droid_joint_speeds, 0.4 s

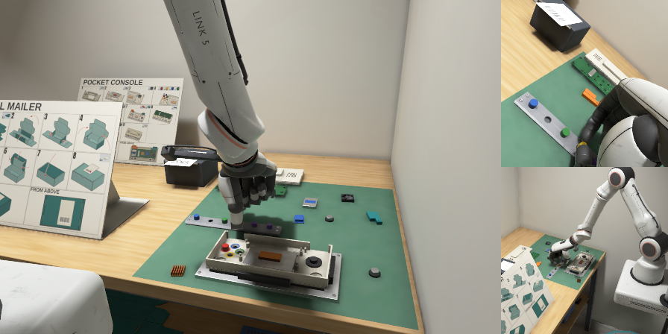R joints 22 37 123 -43 -26 32, 593 -127 818, 3 0 -100, 100 9 3, 0, tips 24 52 154, 26 80 157, 9 62 100, -14 58 89, -30 56 80. Torso joints 595. Base. Camera -42 -303 1199, 91 21 -36, 21 -98 -4

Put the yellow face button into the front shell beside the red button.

[0.00, -0.19, 0.11, -0.14, 0.11, 0.16, 1.00, 0.000, 0.000, 0.000, 0.000, 0.000, 0.000, 0.000, 0.000, 0.000, 0.000, 0.000, 0.000, 0.000, 0.000, 0.000, 0.000, 0.000, 0.000, 0.000]
